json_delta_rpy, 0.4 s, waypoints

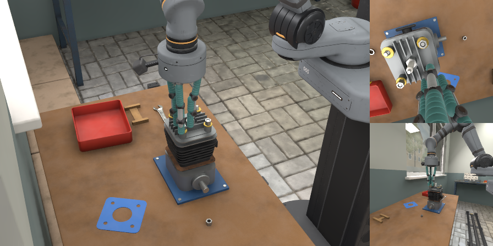R 542 51 198, 0 0 -100, -46 89 0, 21. Base. Camera 863 844 852, -30 -74 -61, -92 38 0

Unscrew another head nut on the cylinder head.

{"arm": {"position": {"x": 0.2, "y": 0.1, "z": 0.2}, "rotation": {"roll": -0.5, "pitch": 0.0, "yaw": -0.4}, "grip": 0.00}}
